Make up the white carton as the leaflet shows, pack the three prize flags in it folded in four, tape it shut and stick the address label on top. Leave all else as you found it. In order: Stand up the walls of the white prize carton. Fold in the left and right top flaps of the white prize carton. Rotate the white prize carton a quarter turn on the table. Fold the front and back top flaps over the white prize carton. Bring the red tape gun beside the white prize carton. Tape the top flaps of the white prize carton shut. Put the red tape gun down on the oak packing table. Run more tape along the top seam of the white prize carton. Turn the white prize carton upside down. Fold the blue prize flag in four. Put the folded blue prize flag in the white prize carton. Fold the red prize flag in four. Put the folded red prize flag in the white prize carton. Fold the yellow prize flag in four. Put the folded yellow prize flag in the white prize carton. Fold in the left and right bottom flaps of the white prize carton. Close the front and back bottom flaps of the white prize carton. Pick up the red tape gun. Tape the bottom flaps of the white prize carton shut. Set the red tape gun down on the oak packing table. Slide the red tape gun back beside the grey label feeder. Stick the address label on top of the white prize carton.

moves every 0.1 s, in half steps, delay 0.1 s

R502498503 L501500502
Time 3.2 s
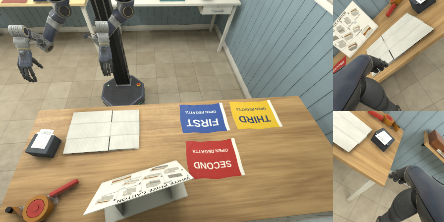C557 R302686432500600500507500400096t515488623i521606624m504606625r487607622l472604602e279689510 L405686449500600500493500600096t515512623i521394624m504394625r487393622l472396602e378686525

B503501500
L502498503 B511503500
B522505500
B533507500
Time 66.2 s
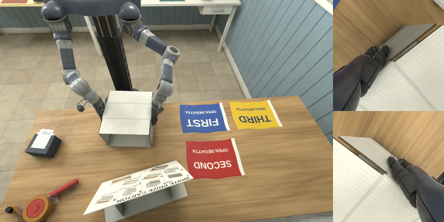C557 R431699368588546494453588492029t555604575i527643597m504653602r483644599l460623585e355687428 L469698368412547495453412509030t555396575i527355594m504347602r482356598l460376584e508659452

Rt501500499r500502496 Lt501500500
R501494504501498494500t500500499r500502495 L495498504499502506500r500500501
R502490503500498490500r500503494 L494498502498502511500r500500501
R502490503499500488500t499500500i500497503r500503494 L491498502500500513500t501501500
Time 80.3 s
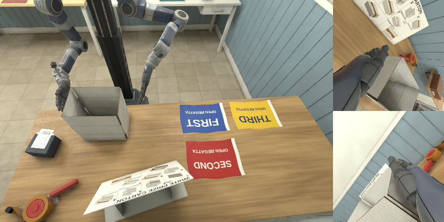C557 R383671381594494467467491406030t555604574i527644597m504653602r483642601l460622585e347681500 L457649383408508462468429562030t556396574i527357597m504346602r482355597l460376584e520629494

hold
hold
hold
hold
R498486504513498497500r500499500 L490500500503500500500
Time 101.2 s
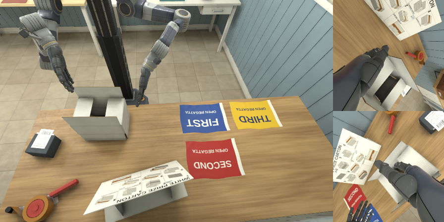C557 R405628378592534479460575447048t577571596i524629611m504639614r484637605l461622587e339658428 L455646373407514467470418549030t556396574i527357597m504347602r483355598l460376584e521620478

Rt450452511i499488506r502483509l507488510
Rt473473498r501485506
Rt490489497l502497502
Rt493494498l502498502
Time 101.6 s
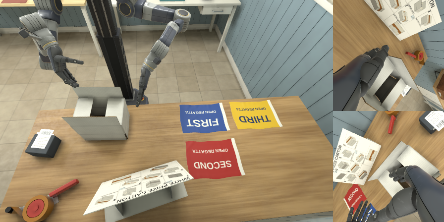C557 R405628378592534479460575447096t522493625i521607624m504607625r487611620l470607600e339658428 L455646373407514467470418549030t556396574i527357597m504347602r483355598l460376584e521620478

R497500502498498504500t495505500i500491501m500494500r500493500l502495503
R499508506494490512500t497509501m500490500r500489500l501492505
R502514509491482522500t499508501i500493501m500490500r500490500l500495503
R502514509489478526500t500506500i500496500r500495500l500496502
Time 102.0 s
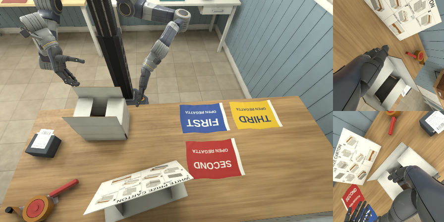C557 R405629378591537482459572444091t515494624i521598625m504601625r487601622l472600605e338657427 L455646373407514467470418549030t556396574i527357597m504347602r483355598l460376584e521620478

R502514509489478526500t500507501i500495501m500499500r500496500l500496502
R503516510489478526500t500501500i500499500m500499500r500499500l500499500
R503516510489478526500t500503500i500499500r500496500l500497501e489482488
R503514510489478526500t500513500i500494500m500496500l500498501
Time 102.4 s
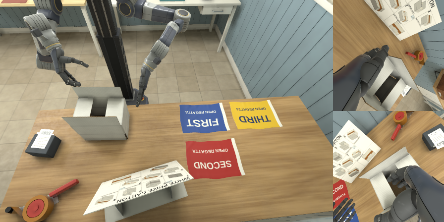C557 R406634380584554493457559431079t515501625i521593626m504595625r487594622l472595607e337654425 L455646373407514467470418549030t556396574i527357597m504347602r483355598l460376584e521620478

R503514510489478526500t500503500i500496500m500495500r500496500l500498501
R503516510491478527500t500502500i500499500m500498500
R504516509491478527500t500509500i500495500m500496500r500497500l500498501
R506516511491478524500t500499500i500501500m499500500
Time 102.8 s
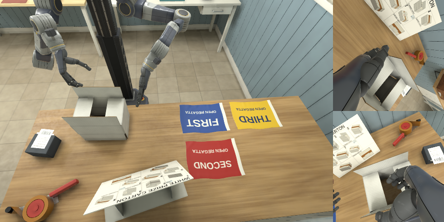C557 R407638382571570502459544420069t515506625i521590626m504591625r487590622l473591608e336651422 L455646373407514467470418549030t556396574i527357597m504347602r483355598l460376584e521620478

R504516512491478524500t500507500i500496500m500496500r500497500l500498501
R504516512489478526500t500496499i500498499m500496500
R506516511489478526500t500508499i500496500m500498500r500497500l500497500
R506516511489480526500t500498500i500499500m500499500r500499500l500499500
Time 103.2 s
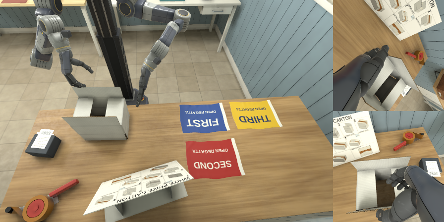C557 R408643384555583507466530411060t515512625i521586625m504587625r487587622l473589609e336647420 L455646373407514467470418549030t556396574i527357597m504347602r483355598l460376584e521620478

R504516512489480526500t500502500i500497500m500499500r500497500l500498499
R504516512491478524500t500506500i500494500m500496500l499500499e497482490
R504516512491478524500t500501500i500497500m500495500r500496500l499502499e497480490
R504516512489478526500t500501500i500499500m500499500l499501498
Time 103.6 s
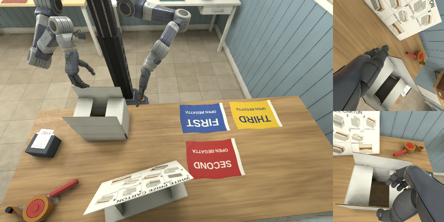C557 R409647387536593508477517404055t515514624i521582625m504585625r487584622l474582611e336644418 L455646373407514467470418549030t556396574i527357597m504347602r483355598l460376584e521620478

R507518512489478526500t500506499i500496500m500498500r500497500l499500498
R507518512489478526500t500499500i500499500m499500500r500498500l499503498
R505518514491478524500t500505500i500496500m500497500r500497500l500498499
R504522512490478523500t500498500i500499500m500495500
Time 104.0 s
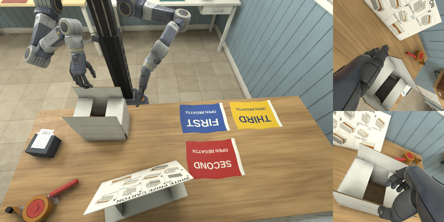C557 R410651389515599505491506401047t515518624i521578625m504582625r487581622l472583609e337640416 L455646373407514467470418549030t556396574i527357597m504347602r483355598l460376584e521620478

R503526510490482520500t500506500i500496500m500498500r500496500l500495500
R502536509494490512500t500499500i500499500m500499500r500499500l500499500
R500544507t500501500i500499500m500499500r500497500l500497500
R496546505t500507499i500495500m500496500e487520510
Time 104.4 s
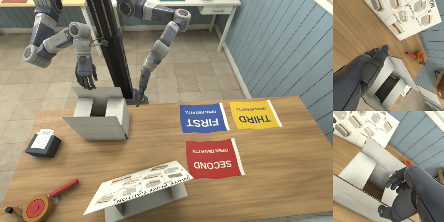C557 R410658390500600500504500400042t515520624i521576625m504579625r487577622l473579609e338640416 L455646373407514467470418549030t556396574i527357597m504347602r483355598l460376584e521620478

R496546505t500502500i500497500m500495500r500496500l500496500
R497548502i500498500m500495500l500498500
R500542503
R498522504
